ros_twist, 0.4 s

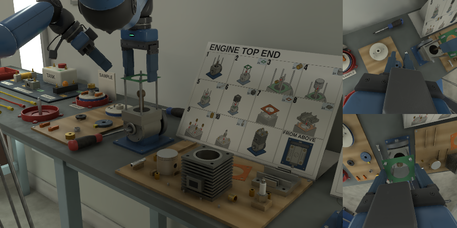R 544 115 191, 0 0 -100, -2 -100 0, 77. L 578 295 190, 54 -40 -74, -60 -80 0, 24. Base. Camera -175 -603 415, 72 61 -31, 65 -76 0

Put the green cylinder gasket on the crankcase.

right_twist: {linear: {x: -0.001, y: 0.001, z: -0.144}, angular: {x: 0.00, y: 0.00, z: 0.00}}
right_gripper: {position: 0.075}
left_twist: {linear: {x: 0.000, y: 0.000, z: 0.000}, angular: {x: 0.00, y: 0.00, z: 0.00}}
left_gripper: {position: 0.024}
cmd_vel: {linear: {x: 0.000, y: 0.000}, angular: {z: 0.000}}
